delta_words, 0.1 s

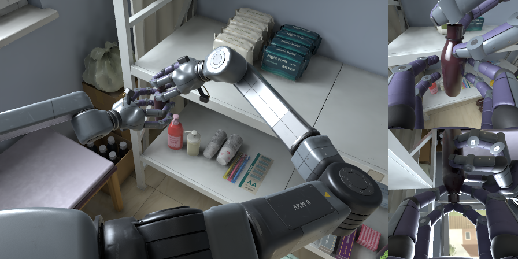R -73 657 811, -69 60 40, -51 0 -86, 28, tips 22 -22 176, 22 25 175, -22 7 170, -22 -7 170. L -70 736 803, 69 25 68, 70 0 -71, 61, tips 22 40 176, 22 -40 176, -22 -40 176, -22 40 176. Camera 1299, 4 73 69, 100 -5 0

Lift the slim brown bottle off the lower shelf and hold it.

R up 1 close 15t500524490i500466485m500486493r500515493 L right 0 close 16t500493500i500507500m500508499r500493499
